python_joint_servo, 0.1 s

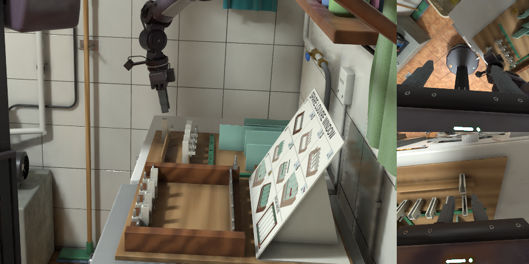R joints 84 30 -115 108 -71 -23 33, 408 -139 128, 14 -14 -98, 71 71 0, 30. L joints 135 12 -115 89 -78 44 162, 482 36 479, 0 0 -100, 0 -100 0, 110. Torso joints 915. Base. Camera -783 -1547 669, 65 69 -32, 73 -68 4
right.servo_j([1.472, 0.517, -2.009, 1.877, -1.235, -0.398, 0.575])
right.gripper.move(0.030)
left.servo_j([2.363, 0.202, -2.008, 1.545, -1.359, 0.774, 2.822])
left.gripper.move(0.110)
torso.move(0.915)
base.move(0.000, 0.000, 0.000)

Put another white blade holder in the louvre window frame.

right.servo_j([1.446, 0.510, -2.021, 1.851, -1.208, -0.418, 0.556])
left.servo_j([2.363, 0.202, -2.009, 1.544, -1.359, 0.775, 2.821])
